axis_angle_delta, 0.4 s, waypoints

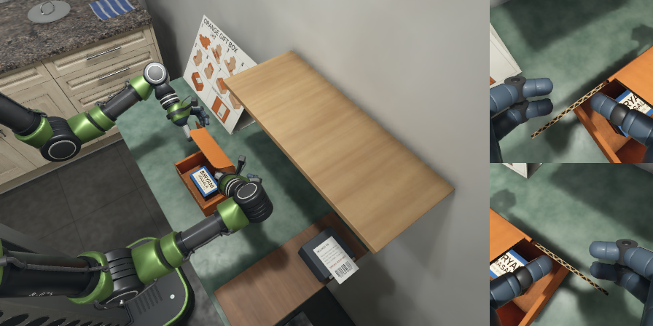R 583 -115 159, 49 44 -75, 66 -75 -1, 34, tips 0 -26 129, 12 25 130, -12 25 130. L 579 107 158, 51 -42 -75, -63 -78 1, 34, tips 0 26 129, 12 -25 130, -12 -25 131. Base. Camera 349 -474 925, 30 44 -85, 83 -55 1

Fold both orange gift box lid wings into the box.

right position: 0.1 -0.4 0.0; gripper: 2.1; thumb: 0.0 0.7 0.0; index: 0.0 -0.6 0.0; middle: 0.0 -0.8 0.0
left position: 0.0 0.4 0.0; gripper: 2.0; thumb: 0.0 -0.7 0.0; index: 0.0 0.6 0.0; middle: 0.0 0.8 0.0
base: 0.0 0.0 0.0
